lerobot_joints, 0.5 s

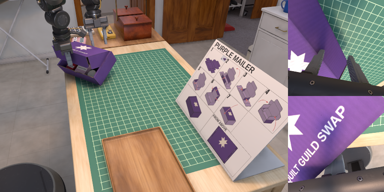R joints 111 0 -122 109 -49 4 25, 458 -11 123, 8 10 -99, -14 -98 -11, 0. L joints 99 8 -111 63 -63 26 52, 634 70 147, -3 -26 -96, 99 -14 1, 53. Torso joints 774. Base. Camera 259 -1010 624, 41 70 -58, 86 -50 0
{"right_j1.pos": 110.6, "right_j2.pos": 0.2, "right_j3.pos": -122.2, "right_j4.pos": 109.2, "right_j5.pos": -49.4, "right_j6.pos": 3.6, "right_j7.pos": 25.1, "right_grip.pos": 0, "left_j1.pos": 98.7, "left_j2.pos": 8.3, "left_j3.pos": -110.8, "left_j4.pos": 63.2, "left_j5.pos": -63.3, "left_j6.pos": 25.9, "left_j7.pos": 51.6, "left_grip.pos": 49, "t1.pos": 773.7, "forward.pos": 0.0, "left.pos": 0.0, "turn_left.pos": 0.0}

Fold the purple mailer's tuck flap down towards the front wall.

{"right_j1.pos": 106.7, "right_j2.pos": -2.1, "right_j3.pos": -124.1, "right_j4.pos": 105.2, "right_j5.pos": -49.7, "right_j6.pos": 3.1, "right_j7.pos": 23.9, "right_grip.pos": 0, "left_j1.pos": 102.3, "left_j2.pos": 12.2, "left_j3.pos": -110.3, "left_j4.pos": 66.2, "left_j5.pos": -66.8, "left_j6.pos": 28.8, "left_j7.pos": 49.7, "left_grip.pos": 55, "t1.pos": 773.7, "forward.pos": 0.0, "left.pos": 0.0, "turn_left.pos": 0.0}
